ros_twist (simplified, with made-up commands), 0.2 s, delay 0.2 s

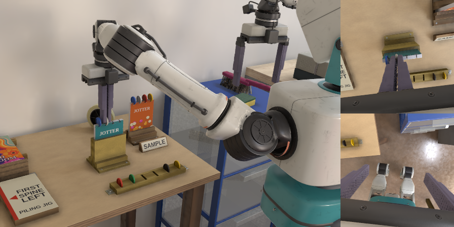R 372 14 295, 0 0 -100, 0 -100 0, 128. L 498 439 159, 1 -1 -100, 24 -97 1, 4. Base. Camera -583 712 671, 84 -37 -40, -38 -92 8

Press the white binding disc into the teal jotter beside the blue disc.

right_twist: {linear: {x: 0.000, y: 0.000, z: 0.000}, angular: {x: 0.00, y: 0.00, z: 0.00}}
right_gripper: {position: 0.128}
left_twist: {linear: {x: 0.000, y: 0.000, z: 0.000}, angular: {x: 0.00, y: 0.00, z: 0.00}}
left_gripper: {position: 0.000}
cmd_vel: {linear: {x: 0.000, y: 0.000}, angular: {z: 0.00}}
